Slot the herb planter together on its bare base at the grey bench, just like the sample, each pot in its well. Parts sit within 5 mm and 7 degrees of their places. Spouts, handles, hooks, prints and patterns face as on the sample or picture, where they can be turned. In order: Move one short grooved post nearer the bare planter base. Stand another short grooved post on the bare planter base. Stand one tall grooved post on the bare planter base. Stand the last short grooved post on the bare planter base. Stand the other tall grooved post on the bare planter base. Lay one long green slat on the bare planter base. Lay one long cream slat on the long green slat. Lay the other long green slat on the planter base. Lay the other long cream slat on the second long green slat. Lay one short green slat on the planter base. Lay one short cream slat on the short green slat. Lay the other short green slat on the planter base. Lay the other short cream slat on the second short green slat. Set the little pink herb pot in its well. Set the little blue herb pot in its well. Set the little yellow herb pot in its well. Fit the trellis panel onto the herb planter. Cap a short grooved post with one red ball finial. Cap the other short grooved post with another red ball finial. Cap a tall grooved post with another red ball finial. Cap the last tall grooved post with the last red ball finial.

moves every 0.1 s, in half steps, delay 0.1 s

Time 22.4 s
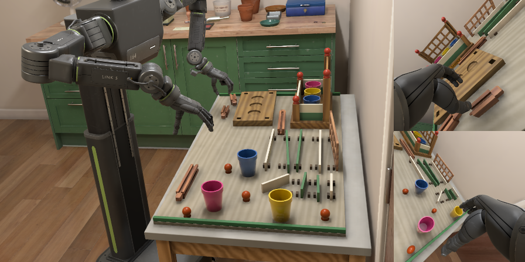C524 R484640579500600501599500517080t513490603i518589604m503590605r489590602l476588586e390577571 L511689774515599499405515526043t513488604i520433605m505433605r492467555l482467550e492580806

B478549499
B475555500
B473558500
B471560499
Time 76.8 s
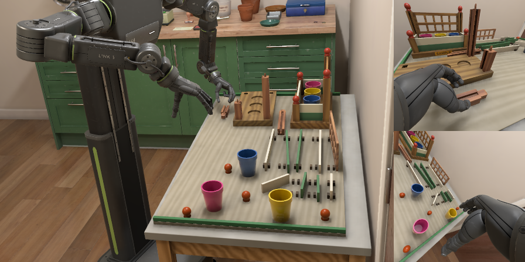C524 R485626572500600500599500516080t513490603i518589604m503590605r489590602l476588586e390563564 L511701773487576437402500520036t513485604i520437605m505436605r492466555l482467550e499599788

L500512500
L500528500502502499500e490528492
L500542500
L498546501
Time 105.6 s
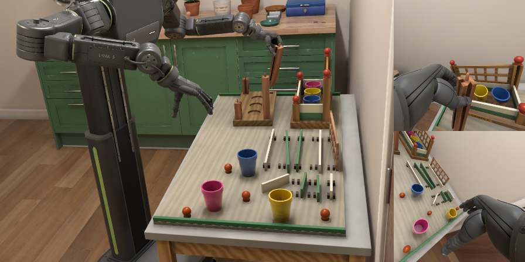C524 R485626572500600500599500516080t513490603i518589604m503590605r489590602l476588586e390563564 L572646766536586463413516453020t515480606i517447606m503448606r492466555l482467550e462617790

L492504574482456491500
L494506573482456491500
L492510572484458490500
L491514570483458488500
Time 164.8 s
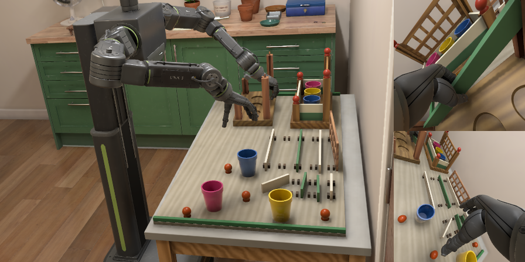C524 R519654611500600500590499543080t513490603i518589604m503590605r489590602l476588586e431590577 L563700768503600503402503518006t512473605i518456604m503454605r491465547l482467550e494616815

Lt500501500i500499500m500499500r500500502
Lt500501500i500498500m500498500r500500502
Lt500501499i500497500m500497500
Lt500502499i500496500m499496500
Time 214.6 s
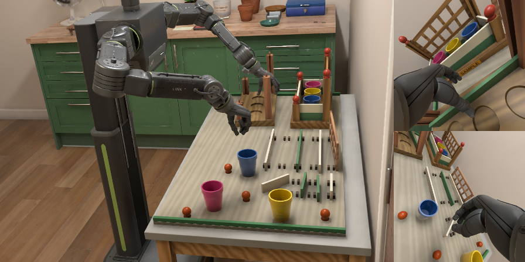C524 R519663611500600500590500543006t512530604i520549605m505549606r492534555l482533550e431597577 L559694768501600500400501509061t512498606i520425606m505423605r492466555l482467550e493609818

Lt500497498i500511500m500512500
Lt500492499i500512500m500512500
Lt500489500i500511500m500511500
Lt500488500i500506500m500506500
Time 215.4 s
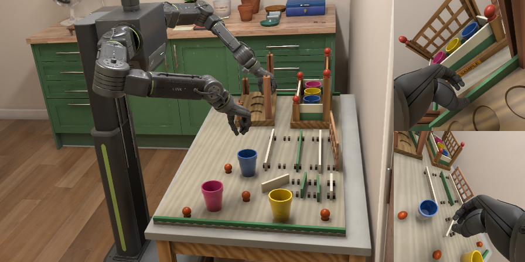C524 R519663611500600500590500543006t512530604i520549605m505549606r492534555l482533550e431597577 L559694768501600500400501509023t513480604i520445605m505445605r492466555l482467550e493609818

Lt501491498i500503499m500502499r500500499l500500499
Lt499505502i501494501m500495502r500500501l500500501
hold
Li500496501
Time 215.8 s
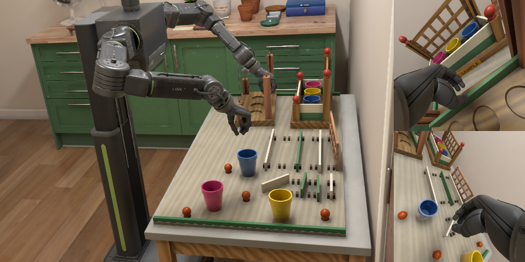C524 R519663611500600500590500543006t512530604i520549605m505549606r492534555l482533550e431597577 L559694768501600500400501509016t513474603i520446605m505446605r492466555l482467550e493609818

hold
Lm500499500
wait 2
L498500501
L498506501
L499514503
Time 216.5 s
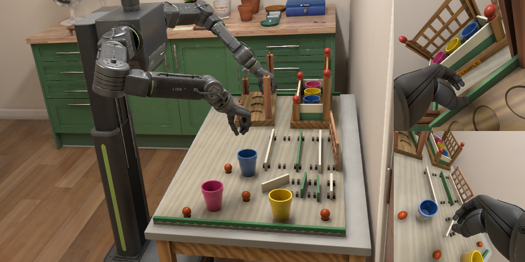C524 R519663611500600500590500543006t512530604i520549605m505549606r492534555l482533550e431597577 L559694768501600500400501509022t513478604i520443605m505443605r492466555l482467550e493609818

L501518502
L498520501
L498520501
L498520501501500497500
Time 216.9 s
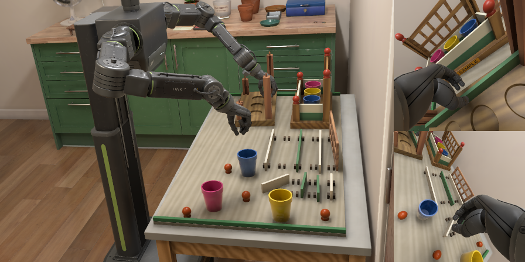C524 R519663611500600500590500543006t512530604i520549605m505549606r492534555l482533550e431597577 L560697768501600499400501509022t513478604i520443605m505443605r492466555l482467550e493611817

L498520501
L498518501
L500516500
L500514500
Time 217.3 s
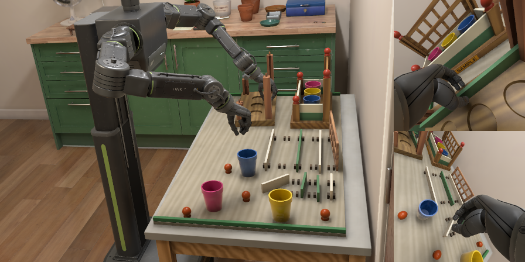C524 R519663611500600500590500543006t512530604i520549605m505549606r492534555l482533550e431597577 L560701769502600500400502508022t513478604i520443605m505443605r492466555l482467550e494613816

hold
L498504501
hold
hold
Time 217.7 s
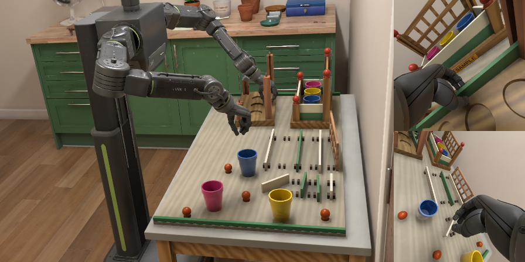C524 R519663611500600500590500543006t512530604i520549605m505549606r492534555l482533550e431597577 L560703768502600500400502509022t513478604i520443605m505443605r492466555l482467550e495614816

hold
Lt501492500i498509500m498511500
hold
Li498510499
Lt500497500i499507498
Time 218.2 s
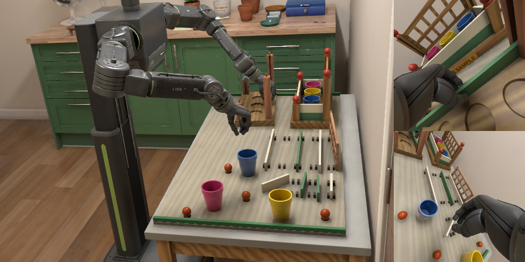C524 R519663611500600500590500543006t512530604i520549605m505549606r492534555l482533550e431597577 L560703769502600500400502509006t513471605i518452605m503453606r492466555l482467550e495614816

Lt500497500i500504499m500503499
Lt500494500i500506499m500504499
Lt500492499i499508498m500505498
Lt500490498i499510497
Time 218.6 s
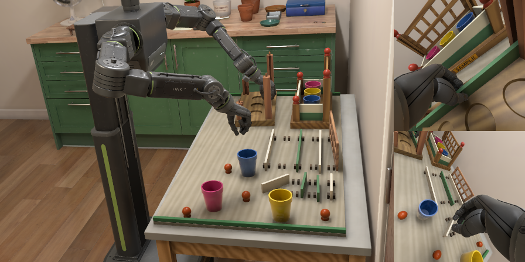C524 R519663611500600500590500543006t512530604i520549605m505549606r492534555l482533550e431597577 L560703769502600500400502509005t513472606i518455605m503454606r492466555l482467550e495614816

Lt500488496i499510496
Lt500486494i499511495
hold
hold
hold
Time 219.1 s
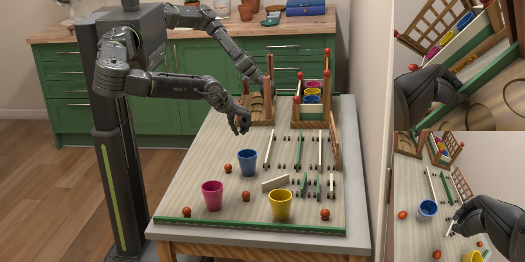C524 R519663611500600500590500543006t512530604i520549605m505549606r492534555l482533550e431597577 L560703769502600500400502508003t512472605i517456605m503455605r492466555l482467550e495614816

L498494505
L499492512
L498490519
L495488518
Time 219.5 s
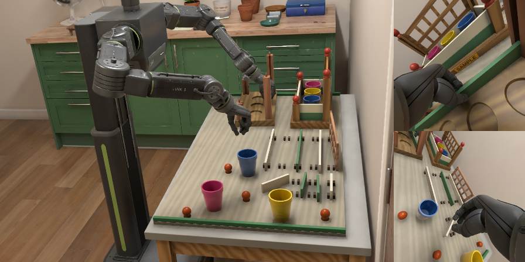C524 R519663611500600500590500543006t512530604i520549605m505549606r492534555l482533550e431597577 L560702770502600500400502508003t512472605i517456605m503455605r492466555l482467550e494614816

L491476513
L486460509
L482452504
L482456504
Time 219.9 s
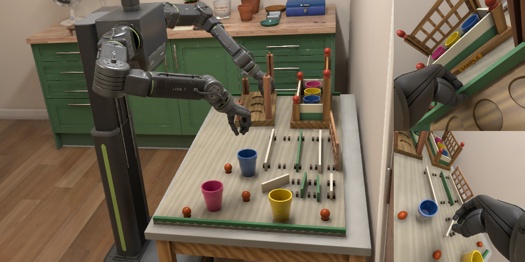C524 R519663611500600500590500543006t512530604i520549605m505549606r492534555l482533550e431597577 L558697772502600500400502508004t512472605i517457605m503455605r492466555l482467550e492611818

L487470501
hold
hold
hold
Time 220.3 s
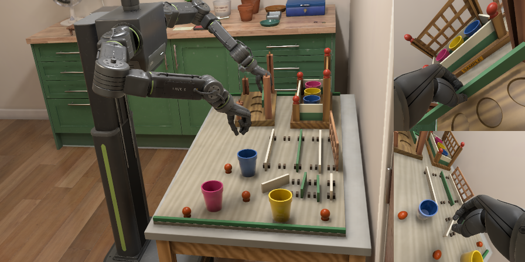C524 R519663611500600500590500543006t512530604i520549605m505549606r492534555l482533550e431597577 L557692772502600500400502508004t512472605i517457605m503455605r492466555l482467550e489608821

L497478499
L496456500
L496428500
L498412501498500501500
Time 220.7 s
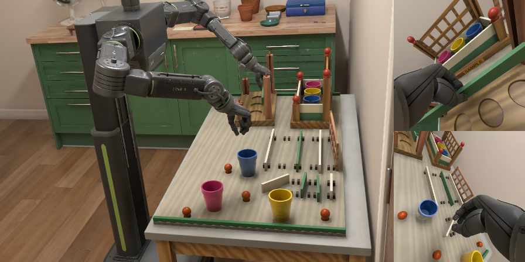C524 R519663611500600500590500543006t512530604i520549605m505549606r492534555l482533550e431597577 L557688772502600500400502508004t512472605i517457605m503455605r492466555l482467550e488607822

L498402501
L497400499
L495400494
L491398485
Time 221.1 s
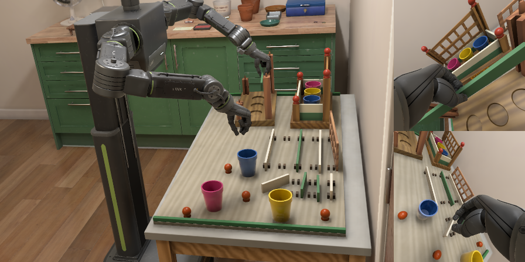C524 R519663611500600500590500543006t512530604i520549605m505549606r492534555l482533550e431597577 L556671772502600499400502508004t512472605i517457605m503455605r492466555l482467550e483602825

L480398465
L472400449502502499500
L477404436
L492416440502502499500
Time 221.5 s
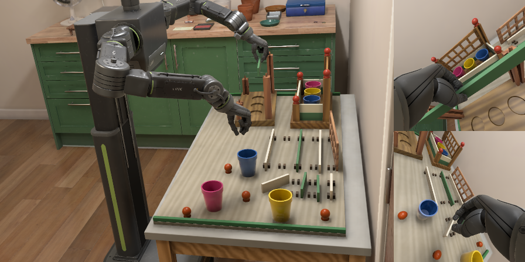C524 R519663611500600500590500543006t512530604i520549605m505549606r492534555l482533550e431597577 L553651764502600500400502509004t512472605i517457605m503455605r492466555l482467550e481598826

L523454478499502498500
L549498524499504498500
L554524550
R497498503 L541526550
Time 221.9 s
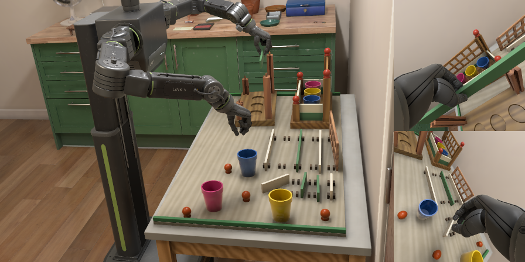C524 R519663610500600500590500543006t512530604i520549605m505549606r492534555l482533550e431597577 L558646763502600500401502511004t512472605i517457605m503455605r492466555l482467550e484598824

L521516532
hold
hold
L498498501502500499500
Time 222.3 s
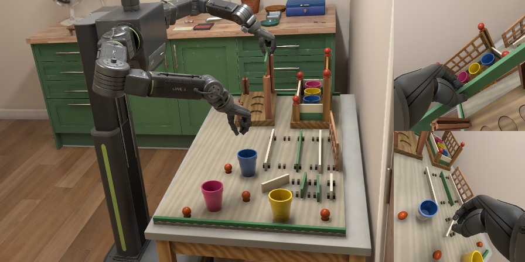C524 R519663611500600500590500543006t512530604i520549605m505549606r492534555l482533550e431597577 L562649768503600500401503511004t512472605i517457605m503455605r492466555l482467550e484598825

hold
hold
L498510501
L498520501502498499500
L498528501
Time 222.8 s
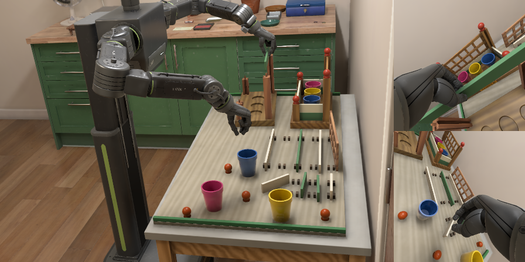C524 R519663611500600500590500543006t512530604i520549605m505549606r492534555l482533550e431597577 L562650768503600500401503511004t512472605i517457605m503455605r492466555l482467550e484599824

L498526501502498499500
L498520501502498499500
L498514501
L498510501
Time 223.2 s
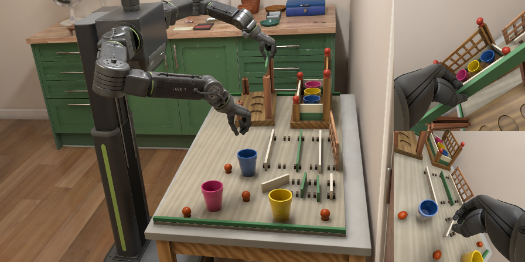C524 R519663611500600500590500543006t512530604i520549605m505549606r492534555l482533550e431597577 L562655769503600502401503510004t512472605i517457605m503455605r492466555l482467550e485600824

L498506501
L498504501
hold
L498504501497500499500
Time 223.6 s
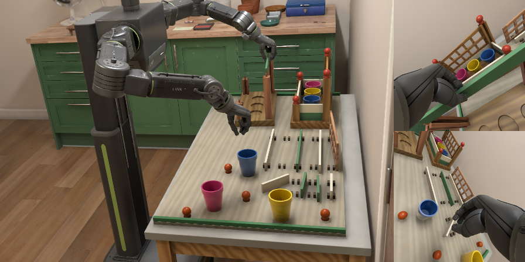C524 R519663611500600500590500543006t512530604i520549605m505549606r492534555l482533550e431597577 L562656769503600502400503509004t512472605i517457605m503455605r492466555l482467550e485600824

L498504501496500500500
L496506502
L496506500
L498506501
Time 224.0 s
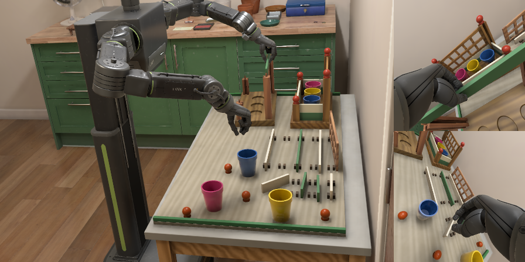C524 R519663611500600500590500543006t512530604i520549605m505549606r492534555l482533550e431597577 L562657769503600500400503509004t512472605i517457605m503455605r492466555l482467550e485600824

L500504500
L500506500
L498508501
hold
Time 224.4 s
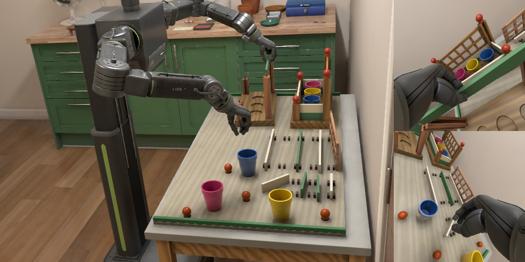C524 R519663611500600500590500543006t512530604i520549605m505549606r492534555l482533550e431597577 L563658769503600500400503509004t512472605i517457605m503455605r492466555l482467550e485600824

hold
hold
L498514501
L497532499e508500498
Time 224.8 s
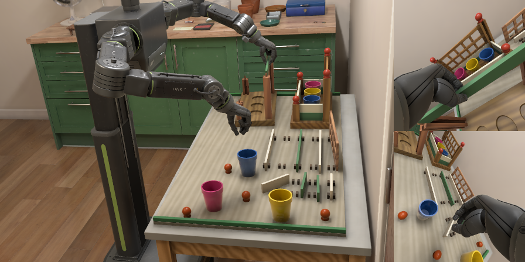C524 R519663611500600500590500543006t512530604i520549605m505549606r492534555l482533550e431597577 L562659769503600500400503509004t512472605i517457605m503455605r492466555l482467550e485601824

Re504494498 L497548499
L497552499498500501500
L497556499
L497556499
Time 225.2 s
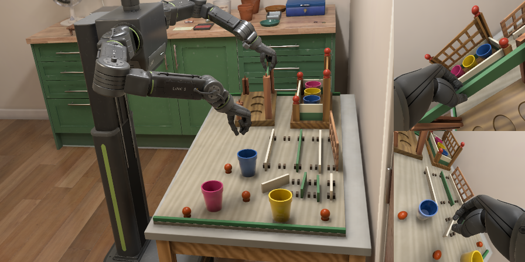C524 R519663611500600500590500543006t512530604i520549605m505549606r492534555l482533550e432596577 L562668769503600500400503509004t512472605i517457605m503455605r492466555l482467550e486601823

L497556499
L497556499
L497552499
L497544499
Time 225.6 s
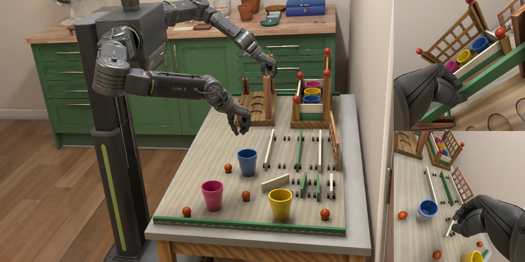C524 R519663611500600500590500543006t512530604i520549605m505549606r492534555l482533550e432596577 L562679769503600499400503509004t512472605i517457605m503455605r492466555l482467550e489605821

L497528499
hold
hold
hold
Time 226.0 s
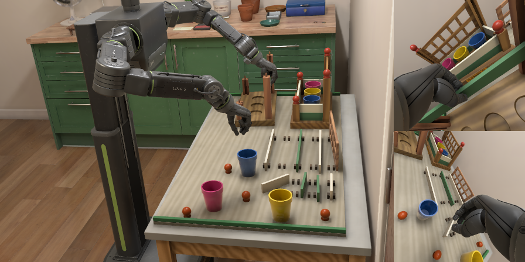C524 R519663611500600500590500543006t512530604i520549605m505549606r492534555l482533550e432596577 L562683768503600499400503509004t512472605i517457605m503455605r492466555l482467550e490606820

L497514499
L497530499
L497542499
L497548499502498499500
L499548498
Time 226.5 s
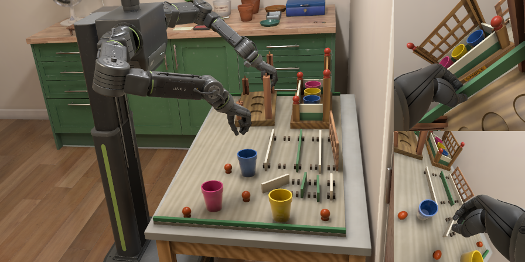C524 R519663611500600500590500543006t512530604i520549605m505549606r492534555l482533550e432596577 L562688768503600499400503509004t512472605i517457605m503455605r492466555l482467550e492608819

L499550498
L497548499
L497546499
L498538501502500499500e515516484
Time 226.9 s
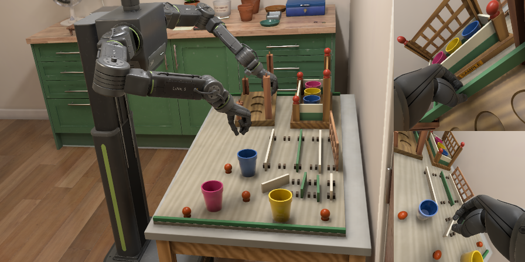C524 R519663611500600500590500543006t512530604i520549605m505549606r492534555l482533550e432596577 L563697768503600500400503509004t512472605i517457605m503455605r492466555l482467550e494613816

L497530499
L497516499
hold
L498500501
